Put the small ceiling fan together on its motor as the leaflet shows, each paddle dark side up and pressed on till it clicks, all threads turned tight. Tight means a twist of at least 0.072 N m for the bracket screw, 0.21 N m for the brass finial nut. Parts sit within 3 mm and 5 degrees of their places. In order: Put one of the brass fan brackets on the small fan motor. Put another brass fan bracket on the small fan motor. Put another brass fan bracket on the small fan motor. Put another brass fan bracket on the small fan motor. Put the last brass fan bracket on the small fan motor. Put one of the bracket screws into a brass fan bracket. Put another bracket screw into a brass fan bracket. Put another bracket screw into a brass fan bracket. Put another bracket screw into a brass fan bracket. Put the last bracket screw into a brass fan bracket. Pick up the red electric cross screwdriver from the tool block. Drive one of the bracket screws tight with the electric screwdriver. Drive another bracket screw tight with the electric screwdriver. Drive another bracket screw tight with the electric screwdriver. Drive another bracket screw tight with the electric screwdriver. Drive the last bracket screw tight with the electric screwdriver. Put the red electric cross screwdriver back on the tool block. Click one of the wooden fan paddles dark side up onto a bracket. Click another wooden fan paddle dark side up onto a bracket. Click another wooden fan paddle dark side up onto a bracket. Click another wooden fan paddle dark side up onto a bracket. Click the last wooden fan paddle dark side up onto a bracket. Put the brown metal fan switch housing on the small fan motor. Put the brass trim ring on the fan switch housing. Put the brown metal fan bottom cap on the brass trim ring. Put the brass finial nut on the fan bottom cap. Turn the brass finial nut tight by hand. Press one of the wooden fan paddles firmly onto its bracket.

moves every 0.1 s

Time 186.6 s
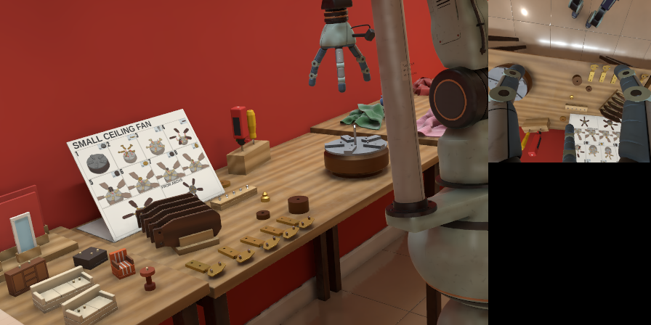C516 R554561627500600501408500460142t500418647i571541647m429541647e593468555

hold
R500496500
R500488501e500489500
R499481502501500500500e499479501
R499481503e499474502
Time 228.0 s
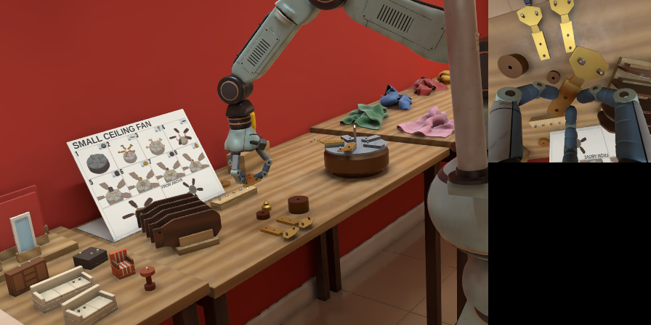C516 R488619624501600500400501499027t500474632i516511631m485511631e548502594

R510475553501535499500
R513477553501535499500
R516479554501535500500t500510496i494495496m505495496
R519482554501535500500
R522484555501536499500
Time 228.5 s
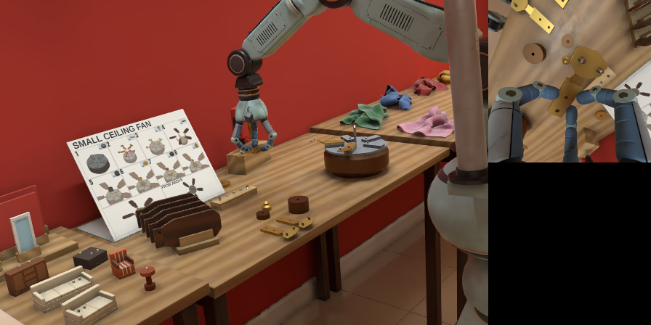C516 R497607654502600499422502562026t500475633i514512630m486512630e555502606

R525487553501535499500
R528489552501535500500
R530492551501535500500
R532495550501536499500
R535497548501536499500
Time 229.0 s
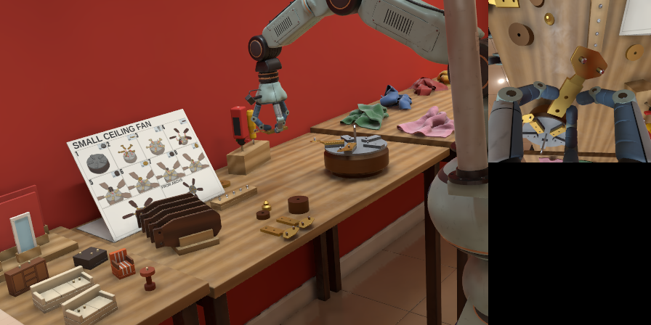C516 R513602682502600499479501598025t500475633i513512630m486512630e564507620

R537499546501535500500
R540501545501535500500
R542504543501535500500
R544507541501535500500
R545509539501534500500t500509495i498493496
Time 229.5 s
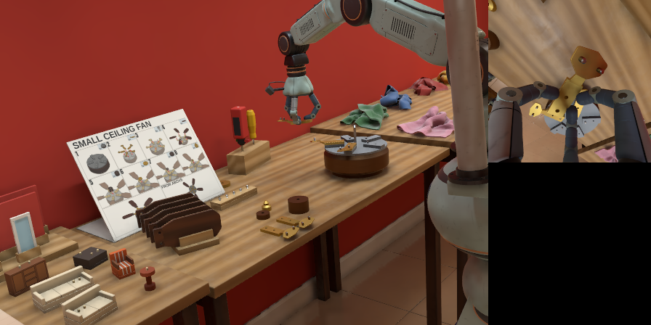C516 R536604706501600499544501590025t500475633i513512630m486512630e574515633

R547511536501533500500
R548513534501533500500
R549517532501533500500
R548520529501532500500
R545522524501529500500
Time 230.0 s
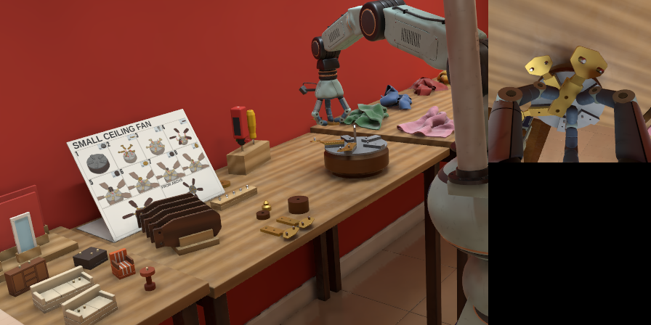C516 R562613724500600499588501547025t500475633i513512630m486512630e587527643

R541523520501526500500
R530519515500519500500
R521515510500513500500
R510508505501507499500
hold
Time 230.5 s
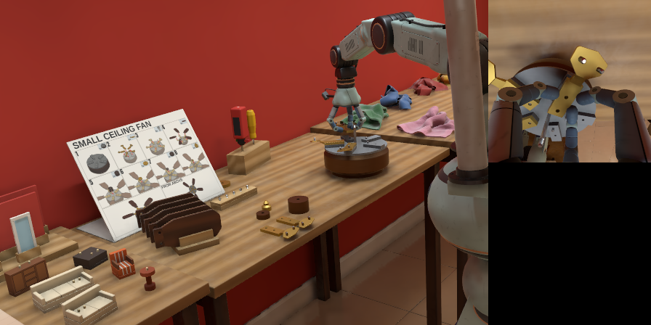C516 R574621730500600500598500522025t500475633i513512630m486512630e595537648

hold
R500500500
hold
hold
hold
R500500500501500500500
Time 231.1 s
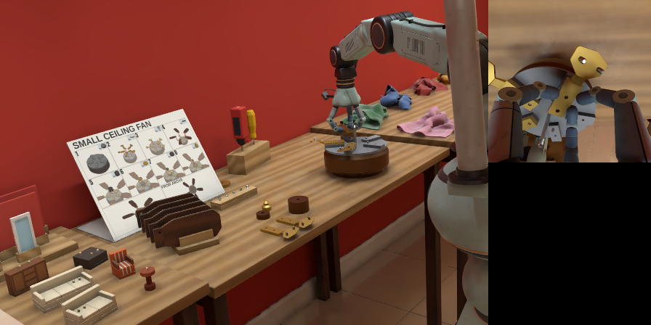C516 R574621730500600500598500522025t500475633i513512630m486512630e595536648

R500502499503500499500
R501503499505500498500
R500503499505500498500
R500503498505501498500
R501503499505501498500
